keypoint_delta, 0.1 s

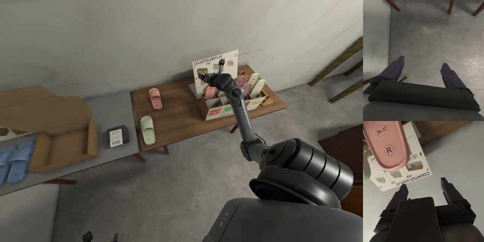R 163 529 640, -21 49 85, -98 -14 -16, 88. L -341 718 -202, -35 93 13, 91 30 29, 94. Base. Head -49 60. Camera 1585, 0 87 50, 100 0 0

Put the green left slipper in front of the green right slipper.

R471498482503535477498490508 L500500500 B500500500
